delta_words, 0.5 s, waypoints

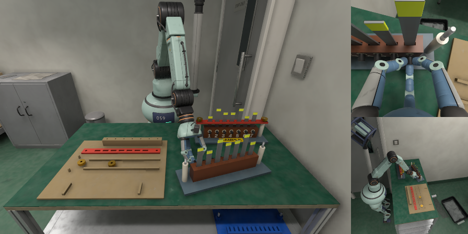R 73 438 468, 18 79 -58, -94 31 13, 6, tips 0 -13 145, 11 8 146, -6 4 143. Base. Camera 493, 0 47 88, 100 0 0

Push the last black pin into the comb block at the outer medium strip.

R right 4 near 14 tipaway 0 close 6t500507497i493488495m505497497
